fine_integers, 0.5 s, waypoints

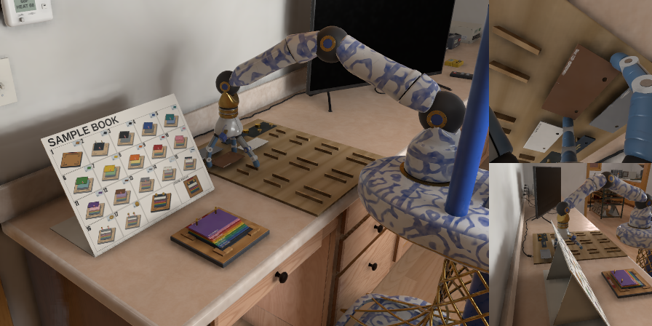R 639 164 787, 0 0 -100, 100 1 0, 142, tips 0 -112 126, 59 29 149, -64 32 149. Base. Camera -312 1235 1492, 57 -69 -45, -77 -64 1
63883,16407,78658,22061,22286,-14,14210,0,-11170,12618,5877,2939,14936,-6375,3167,14882,0,0,0

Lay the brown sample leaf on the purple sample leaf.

63838,16354,80895,22064,22287,-16,13501,0,-11159,12663,4056,2739,15113,-4546,2847,15175,-2,-3,1
